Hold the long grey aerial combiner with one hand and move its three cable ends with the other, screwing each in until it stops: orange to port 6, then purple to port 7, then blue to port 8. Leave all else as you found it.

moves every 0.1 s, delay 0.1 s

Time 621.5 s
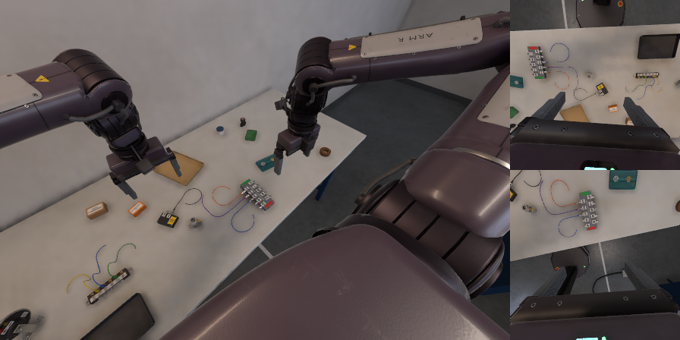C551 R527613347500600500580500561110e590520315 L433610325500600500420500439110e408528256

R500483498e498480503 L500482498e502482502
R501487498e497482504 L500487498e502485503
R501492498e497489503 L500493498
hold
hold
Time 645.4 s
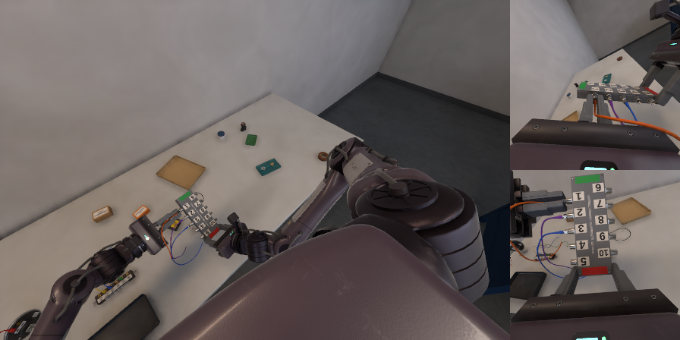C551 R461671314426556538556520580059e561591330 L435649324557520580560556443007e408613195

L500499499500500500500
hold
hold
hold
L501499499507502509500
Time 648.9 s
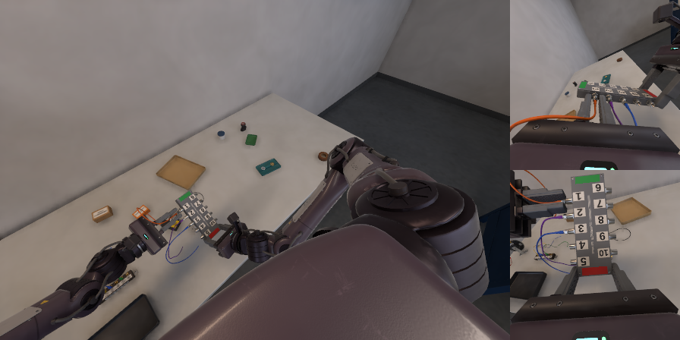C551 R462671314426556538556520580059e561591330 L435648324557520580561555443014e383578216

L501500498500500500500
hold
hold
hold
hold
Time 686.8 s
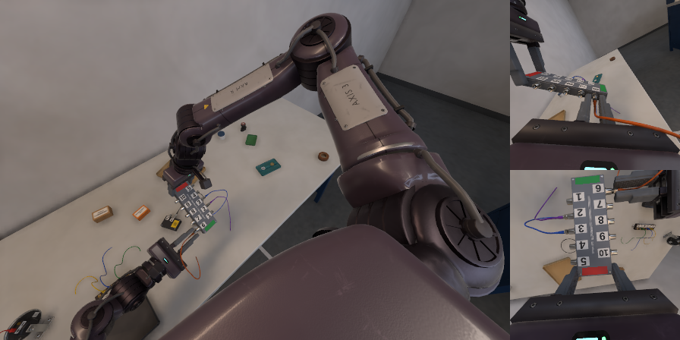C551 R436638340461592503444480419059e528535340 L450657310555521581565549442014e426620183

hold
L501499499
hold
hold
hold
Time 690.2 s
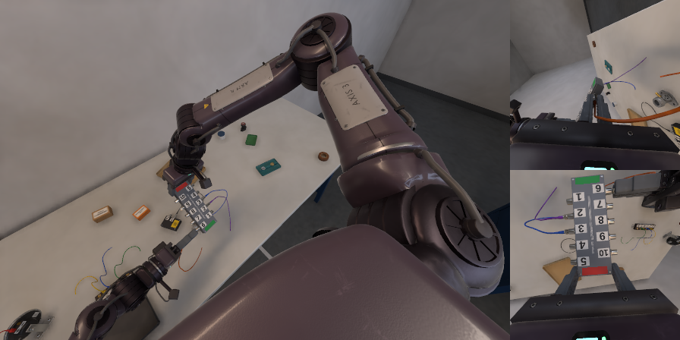C551 R437637340461592503444479419059e528534340 L450657310555521581451586511007e412613183

L501498500533512547500
L501498500533512547500
L501498500533512548500
L501498500534512548500
L501498499534512547500e485490510
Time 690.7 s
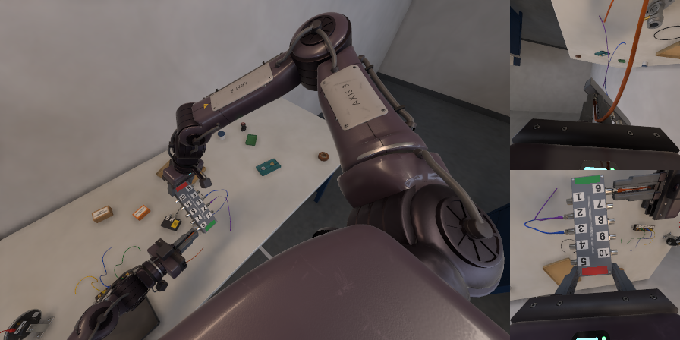C551 R437637340462592502445479419059e528534340 L450657310555521581418496557007e405608185

L501499499533512547500
L501499499533512547500
L502499499533512547500
L502499499533512547500
L501499499533513547500
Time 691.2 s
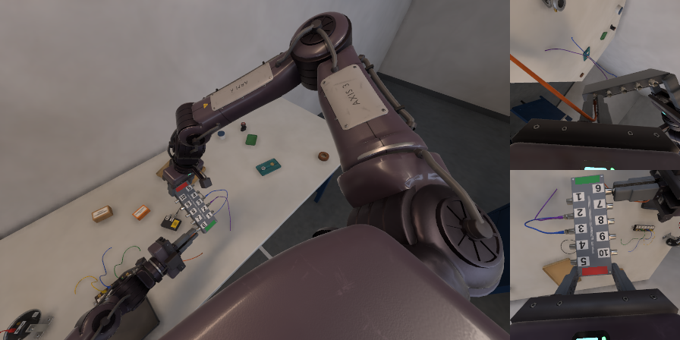C551 R437637340462593502445479419059e528534340 L450657310555521581478410538007e398603189

L501499499533513548500
L502499499533512548500
L502500499533512547500
L501500498533512547500
L501500498533512547500
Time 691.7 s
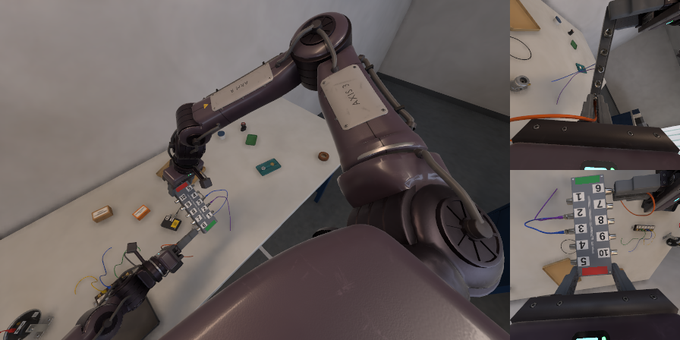C551 R437637340462592503445480419059e528534340 L450656311555521581563426476007e393598193

L501500499533512548500
L501500499532512548500e492490514
L501500499532512548500
L501500499527511540500
L501500499515506522500
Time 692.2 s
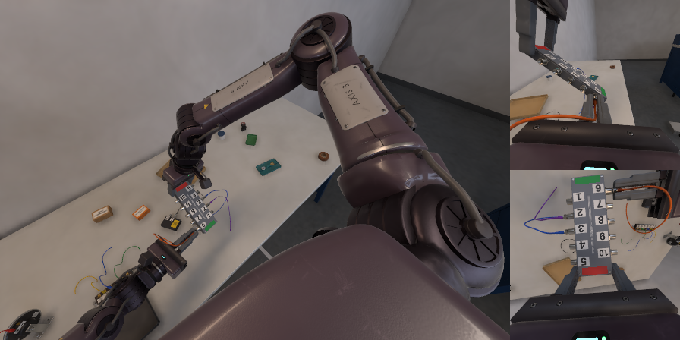C551 R437637340461592503444479419059e529534340 L450656311555521581577526441007e390593199

hold
L501499498
hold
hold
hold
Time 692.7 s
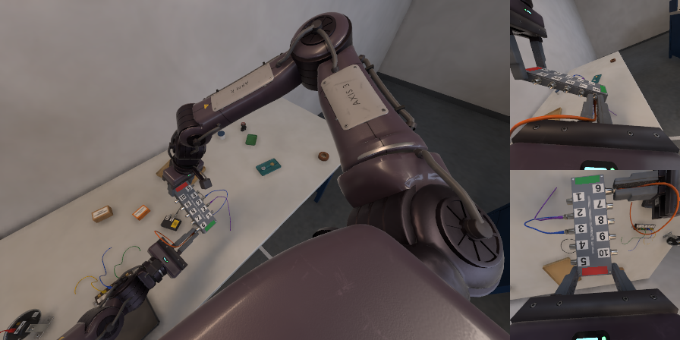C551 R437637340461592503444479420059e529534340 L450656310555521581567547442007e389592200

hold
L501500499500500500510
L501499499500500500507
hold
L501499499
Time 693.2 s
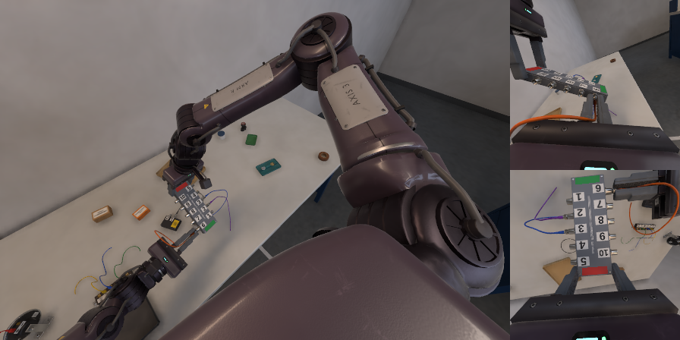C551 R437637340461592503444479420059e529534340 L450656310555521581567547442007e389592200

hold
hold
L501499499494498491500
L501499499481493472500
L501500499471489458500
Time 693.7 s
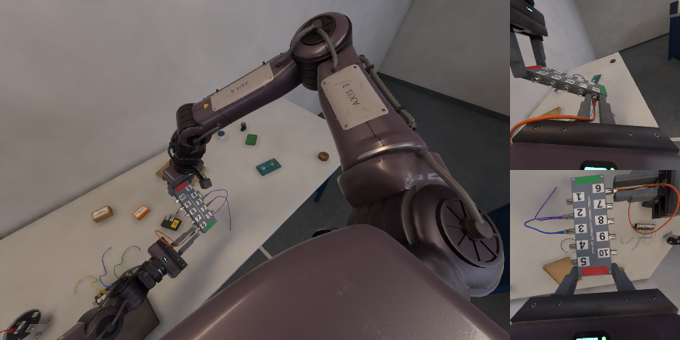C551 R437637340461592503444480419059e529534340 L450656310555521581570541442014e389593199

L501499499467488454500
L501499499467488453500
L501499499467488452500
L501500499467488453500
L501499500467487453500
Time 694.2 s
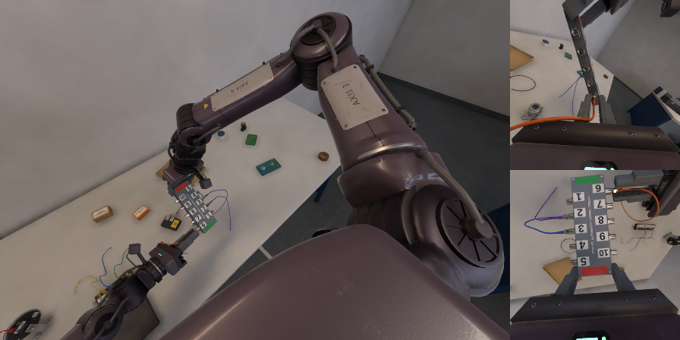C551 R437637340461592503444480419059e529534340 L450656310556521580573442464014e393597194

L501499500467487453500
L501499499468488453500e507507496
L501499499467488453500
L501500499467488452500
L501500499467487452500
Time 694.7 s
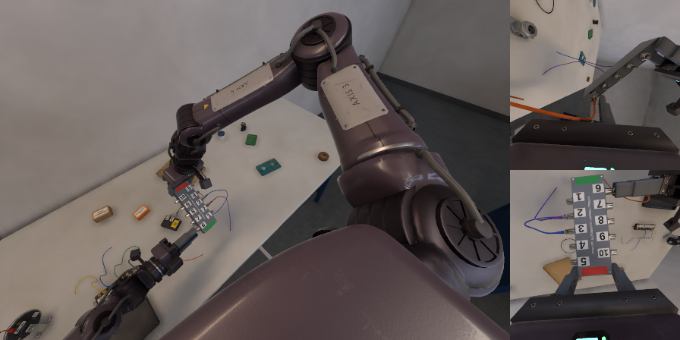C551 R437637340461592503444480419059e529534340 L450657310555521581497404527014e397602190

L501499499467488453500
L501499499468488453500
L501500500467488453500
L500500499467488453500
L500499499467488453500
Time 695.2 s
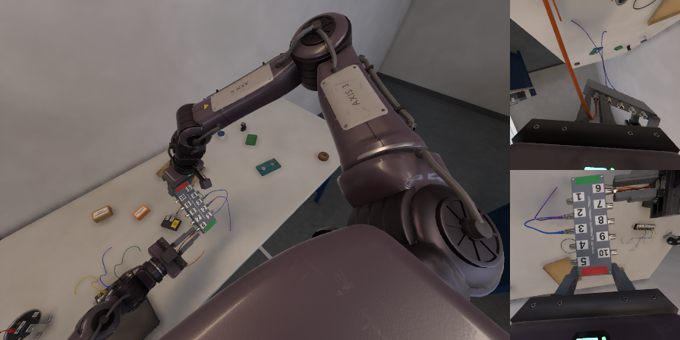C551 R437637340461592503444480419059e528534340 L450657310555521581424474559014e403607186

L501500499467488453500e511508498
L501499500467488453500
L501499499467488453500
L501499499467488453500
L501499499467488453500
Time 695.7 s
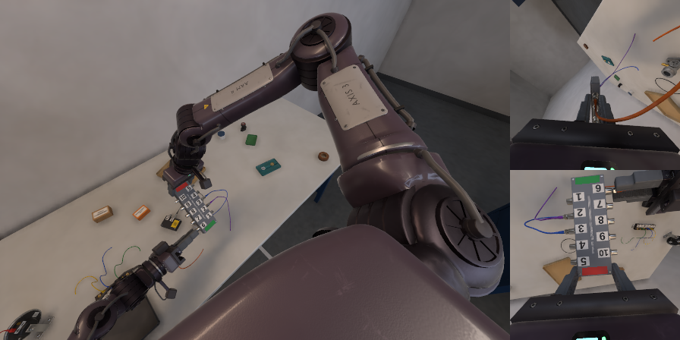C551 R437638340461592503444480419059e528535340 L450657310555521581437574524014e410612183

L501499500468487452500
L501499500468487452500
L501500499467488453500e516509503
L501500499467488453500
L501500499468488453500
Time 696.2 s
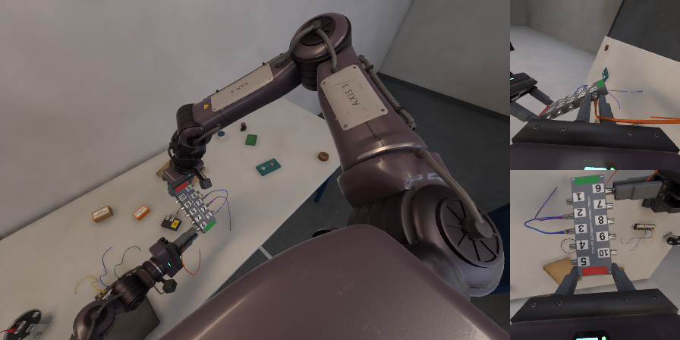C551 R437638340461592503444480419059e528535340 L450657310555521581522590462014e421618182

L501499499474490462500
L501499499487495481500
L501499499497499495500
L500499499
L500499500500500500500
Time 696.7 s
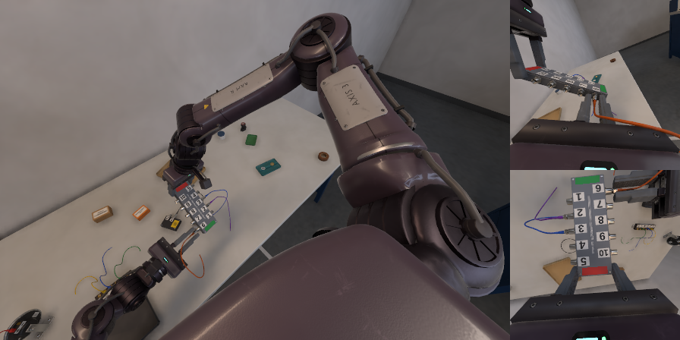C551 R436638340461592503444480419059e528535340 L450657310555521581567547442014e427621183

hold
L501499499
hold
hold
hold
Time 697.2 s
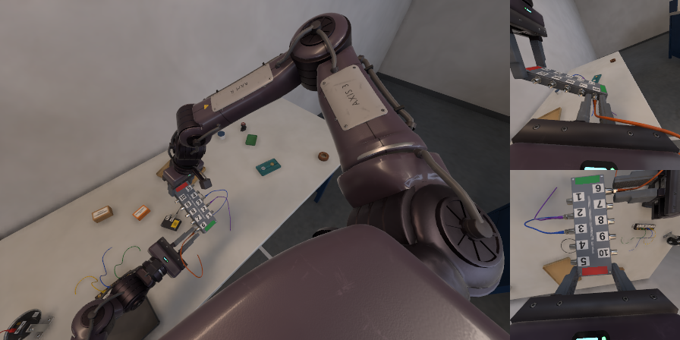C551 R437638340461592503444480419059e528535340 L450657310555521581567547442014e427621183

hold
hold
hold
hold
hold
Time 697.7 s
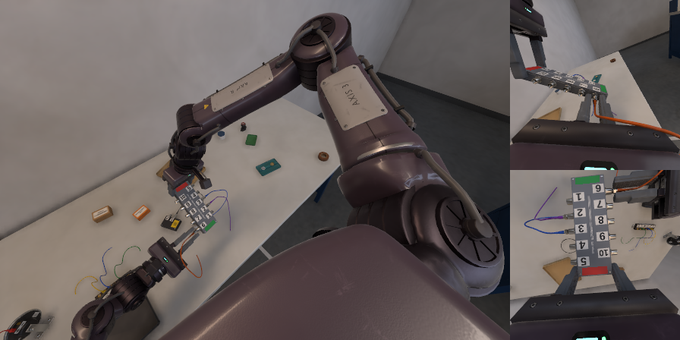C551 R437638340461592503444480419059e528535340 L450657310555521581567547442014e427621183

L501499499500500500486
hold
hold
hold
hold
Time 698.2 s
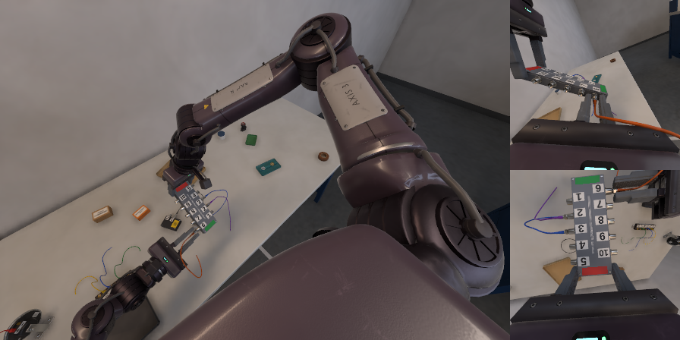C551 R437638340461592503444480419059e528535340 L450657310555521581567547442014e427621183

hold
L501499499502501503500
L501499499513505518500
L501499499525509536500
L500499499531512546500e477491500
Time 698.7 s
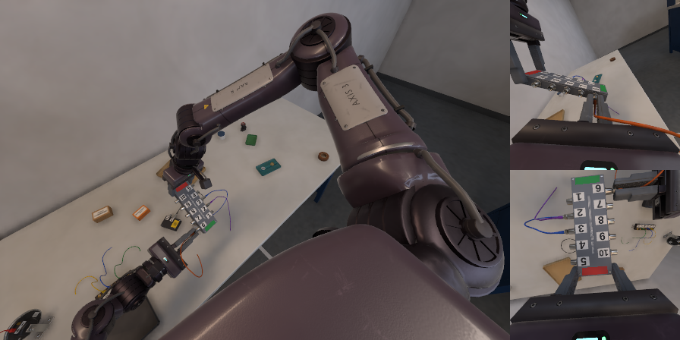C551 R437638340461592503444480419059e528535340 L450657310555521581559559445007e426621183

L500499499533512548500
L500499499533512547500
L501499499533512547500
L501499499533512548500
L501499499533512548500e480488506
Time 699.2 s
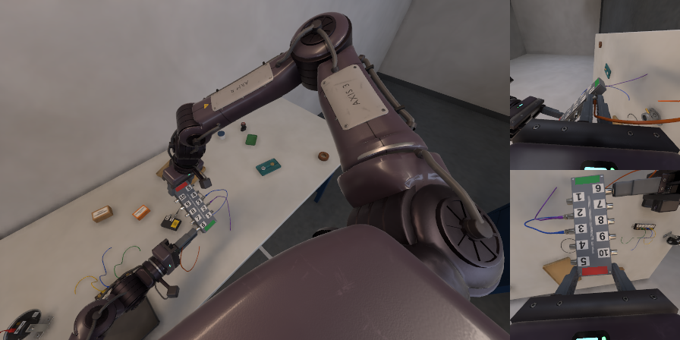C551 R437637340461592503444479420059e529534340 L450657310555521581474596493007e415615183

L501499500533512547500
L501499500532512547500
L501499499533512547500
L501498499533512547500
L501498499533512548500
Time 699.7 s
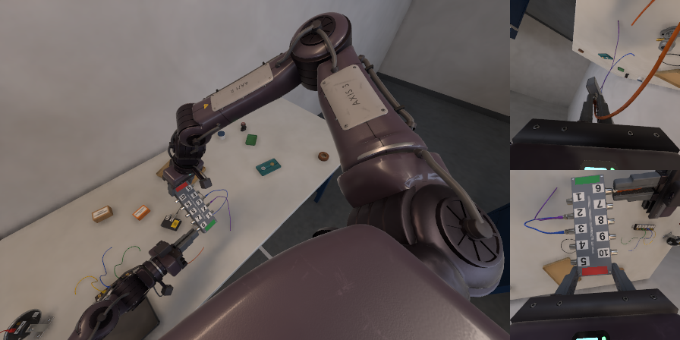C551 R437637340462592503444479419059e528534340 L450657310555521581417527550007e406610185

L501499499533512548500
R501499499 L501499500533512547500
L501499500533512547500
L501499499533512547500
R501499499500501500500 L501499499533512547500
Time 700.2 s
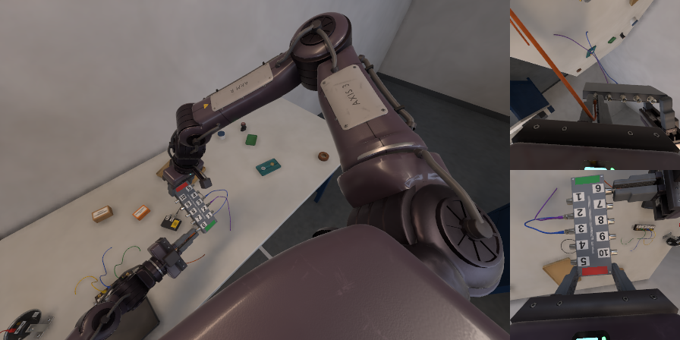C551 R437637340462592503445479419059e528534340 L450657311555521581454427550007e400605188

L502499499533512548500e489490511
L501499499533512548500
L501499499533512547500
L502500499533512547500
L502500499533512548500
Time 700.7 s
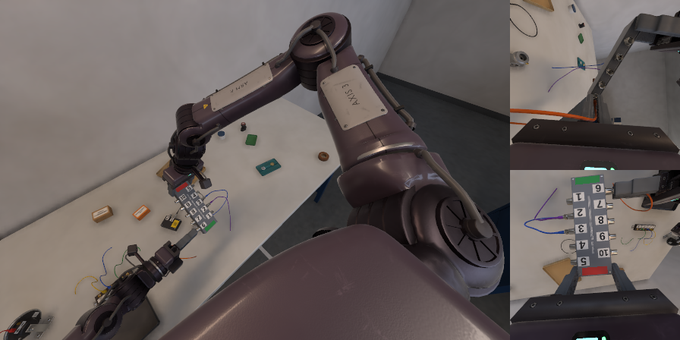C551 R437638340462592503444480420059e528534340 L450657311555521581543410494007e394599192

L501500499533513548500
L501499499533513547500
L501500499532512547500
L502500499533512547500
L502500499531512546500
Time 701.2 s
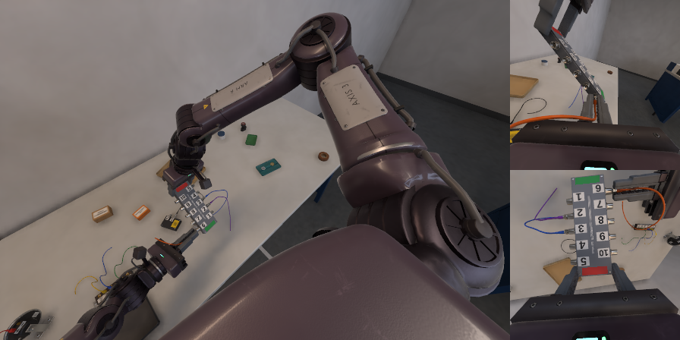C551 R437638340462592503444480420059e528534340 L450657311555521581583495445007e391595197

L501499499520508530500
hold
hold
L501500499500500500500
hold
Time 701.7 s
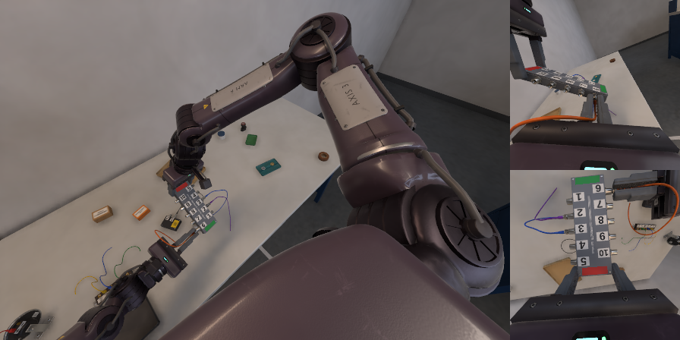C551 R437638340462592503444480420059e528534340 L450657310555521580567547442007e389593199

hold
hold
hold
L501499499500500500510
L501499499500500500507
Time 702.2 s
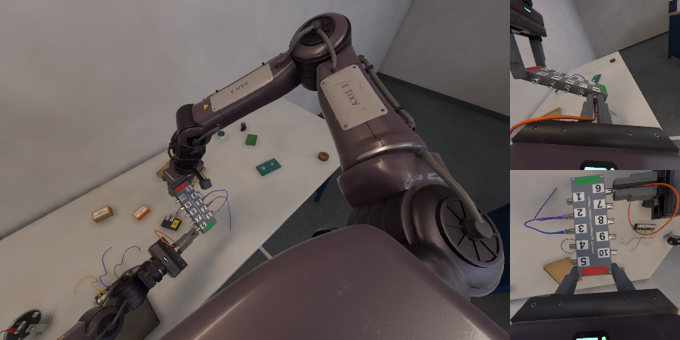C551 R437638340462592503444480420059e528534340 L450657311555521581567547442007e389593199

hold
hold
L501499499499499498500
L501499499488495482500e501502501
L501499499475491464500
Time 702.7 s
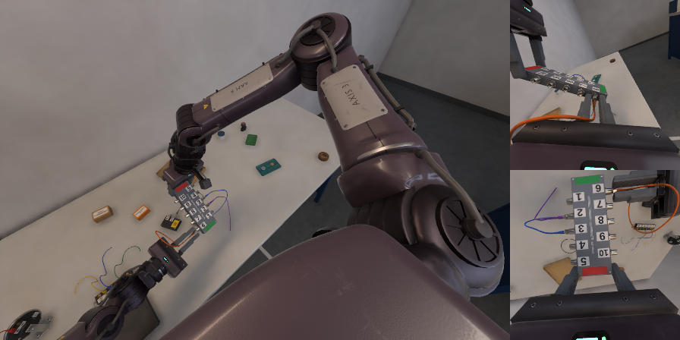C551 R437638340462592503444480420059e528534340 L450657310555521581568545442014e389593199

L501499500469489455500
L501500499467488453500
L501499499467487453500
L501499499467488453500
L501499499467488452500
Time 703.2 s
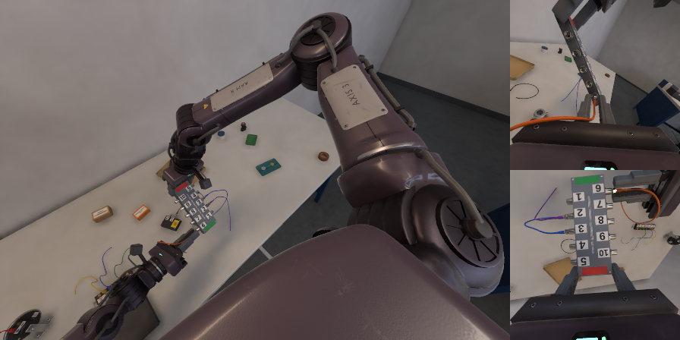C551 R437637340462592503444480420059e529534340 L450657311555521581578452459014e392597195

L501499500467488453500
L501499499467488453500
L501499499467487453500
L501500499467487453500
L501499499467488453500
